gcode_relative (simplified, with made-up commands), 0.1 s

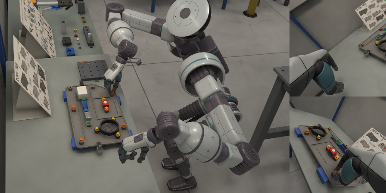R 551 58 74, 0 0 -100, 82 57 0, 1, tips 22 43 153, 24 73 155, 9 55 79. L 518 665 194, 1 -1 -100, -100 2 -1, 29, tips 22 -24 153, 22 -93 155, 9 -54 92. Base. Camera 717 1616 1348, -17 -75 -64, -98 14 10

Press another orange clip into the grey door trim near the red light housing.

T1 G91 G1 X0.2 Y0.2 Z-2.3 A0.0 B0.0 C0.0 S0.0
T1 M100 (thumb) 0.5 6.6 -2.7
T1 M100 (index) 1.0 -6.4 -3.0
T1 M100 (middle) 0.0 1.0 1.1
